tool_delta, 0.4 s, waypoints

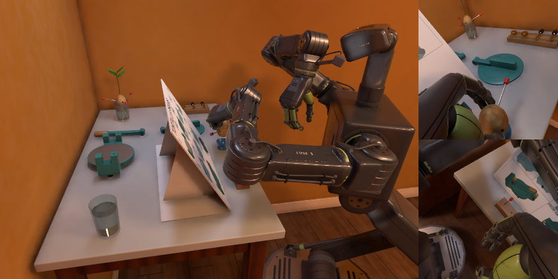R 284 355 774, 39 91 11, -81 40 -43, 25, tips 15 27 124, 24 66 125, 7 67 126, -10 40 66, -22 39 60. L 51 458 952, 10 91 39, 90 8 -43, 40, tips 15 -17 124, 24 -71 125, 7 -73 125, -10 -43 56, -22 -42 51. Base. Camera 547, 0 47 88, 100 0 0

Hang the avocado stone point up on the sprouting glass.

R500500500500500500499t500500500r500500500l500500500 L496501508500500500485t501487498i499507498m500506498r500500500l500500500 B500500500
